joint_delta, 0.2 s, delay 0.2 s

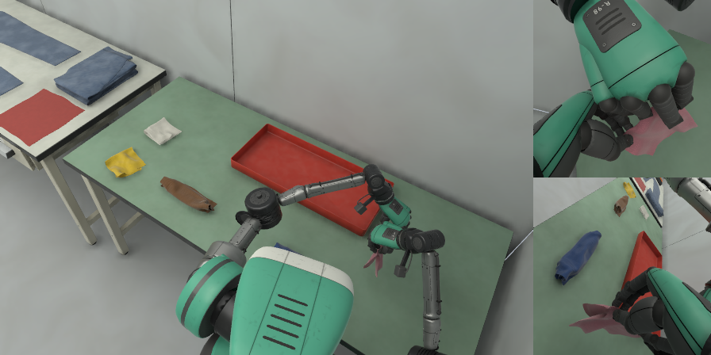R joints 61 20 -27 103 69 -100 -40, 508 -47 215, 23 0 -97, 0 100 0, 0, tips 15 40 124, 23 54 125, 6 52 125, -10 43 56, -22 42 51. L joints 96 15 -71 64 102 -74 -46, 588 -46 213, 10 -1 -100, 0 100 -1, 0, tips 16 -35 124, 24 -50 125, 6 -48 125, -10 -43 56, -22 -42 51. Torso joints 218. Base. Camera -221 -143 1274, 53 38 -76, 61 -79 3

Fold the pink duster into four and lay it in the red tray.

R562488514513518460539500t506538479i497482491m499482489r500500500l500500500 L552506518521506472531500t504461480i495517492m497519488r500500500l501500500 T467 B500500500
